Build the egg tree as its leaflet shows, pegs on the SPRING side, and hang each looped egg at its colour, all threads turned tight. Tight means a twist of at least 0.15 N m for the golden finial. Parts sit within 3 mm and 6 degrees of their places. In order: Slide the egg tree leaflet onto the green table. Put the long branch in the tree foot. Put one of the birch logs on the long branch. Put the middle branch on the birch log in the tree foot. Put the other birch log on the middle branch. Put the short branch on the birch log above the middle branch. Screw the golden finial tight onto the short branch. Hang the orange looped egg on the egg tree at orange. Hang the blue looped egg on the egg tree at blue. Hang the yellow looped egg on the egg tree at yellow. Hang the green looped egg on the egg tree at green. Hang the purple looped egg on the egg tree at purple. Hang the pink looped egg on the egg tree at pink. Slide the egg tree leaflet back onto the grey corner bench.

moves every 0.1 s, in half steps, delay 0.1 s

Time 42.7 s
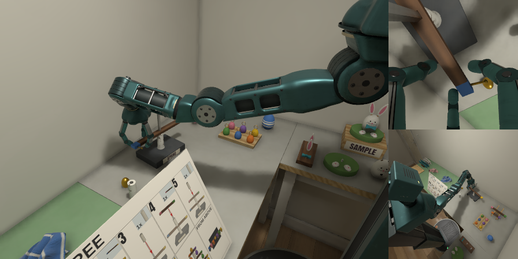C531 R450626434502600503486504401055t500464653i531518653m469518653e510573397

hold
hold
R499482499t500502500i498499500m501499500
R497466494t500507498i491495498m508495498
R485462481t500503500i498499500m502499500
R479470467500498500500t500507498i493496498m508495498
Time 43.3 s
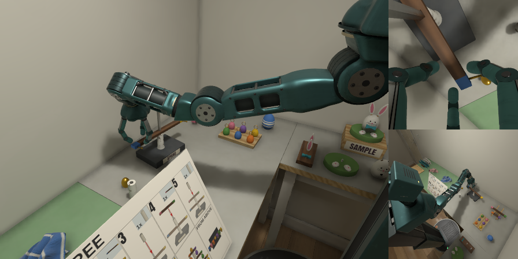C531 R450622433502600503486504401045t500468652i526515652m473516652e510572397

R489480462500490503500t500498501i503502501m498501501
R510490463502482504500
R526496467503478506500t500497501
R541500468504478507500
R558506467504478507500
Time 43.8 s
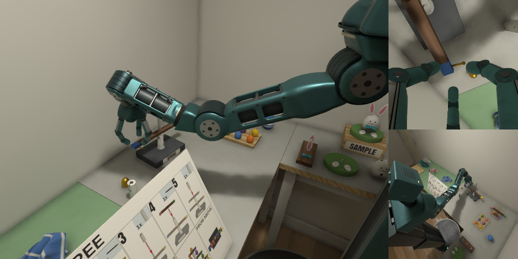C531 R451618424497600505499505400047t500468652i528516652m473516652e512580391

R565508465505476510500
R571512462505474515500
R575518458506472522500
R578518455504466531500
R578514452501462540500
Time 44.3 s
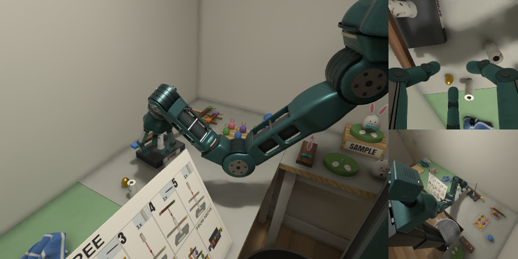C531 R469621414481598508521512403048t500468652i528516652m472516653e531606384

R578508455503462538500
R575502458504466534500
R557510468502476524500
R531520482500488511500
R510518493500494503500
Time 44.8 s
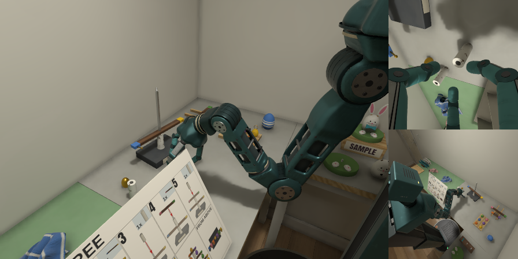C531 R486624403452588501543524413048t500468652i528516652m472516653e565624379

hold
R499502501500500500500
hold
R500502500
R497516500
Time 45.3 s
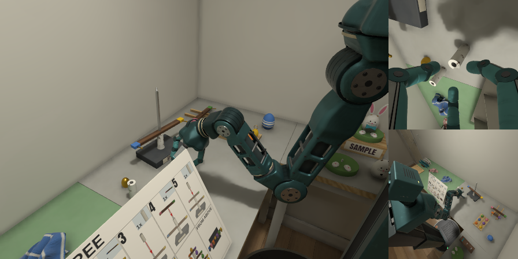C531 R487626403452587500544525414048t500468652i528516652m472516653e569625378

R494536500
R493546499
R493546499
R494540500
R496534502
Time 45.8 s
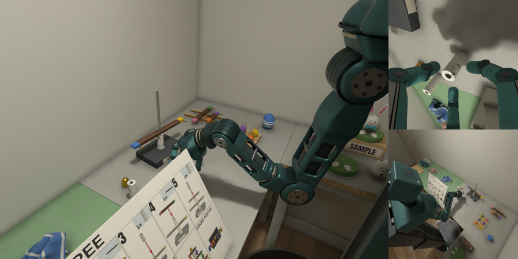C531 R485636402452588500544524414048t500468652i528516652m472516653e575627377

R497520500
hold
R500502500
hold
Rt500505500m505497500
Rt500510500m509495500
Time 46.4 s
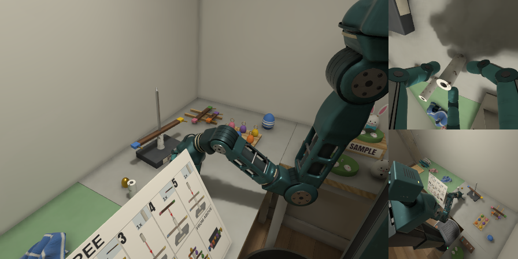C531 R485639403452588500544524414047t500469652i528516652m473516653e576627377

hold
Rt500506500
hold
Rt500502500m503498500
Rt500503500m504498499
Rt500504499m505497498
Rt500504499m506497498
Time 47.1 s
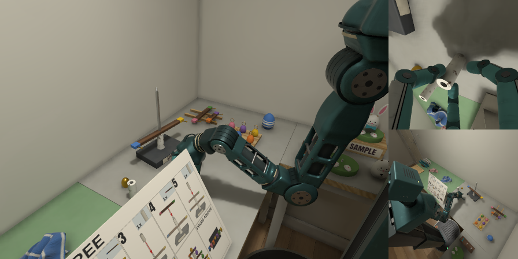C531 R485639403452588500544525414035t500478653i528516652m480511653e576627377

Rt500505498m506496497
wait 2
R500484500
R500470500
R500464500
R500468500
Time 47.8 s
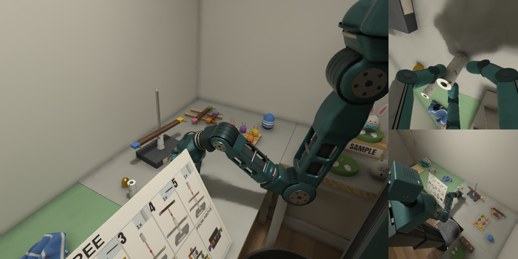C531 R485636403452588500544525414034t500478653i528516652m481511653e574626377

R500480500
hold
hold
hold
R499484510500502500500
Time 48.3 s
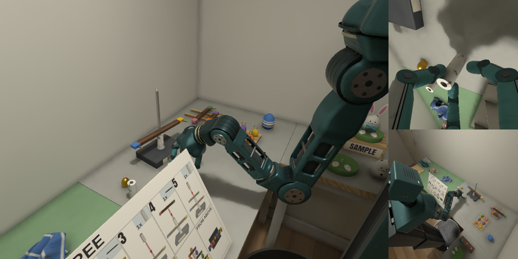C531 R485632403452588500544524414034t500478653i528516652m481511653e572626378

R498466523499502499500
R497446538498502496500
R495430550
R493420557503500497500
R496418560506500497500
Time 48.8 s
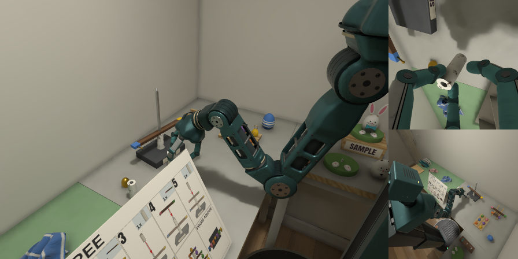C531 R484621410453588500543523413034t500478653i528516652m481511653e561623382

R498416561506500497500
R498416561507500498500
R496416562507500498500
R498416564510500498500
R496416562508500500500
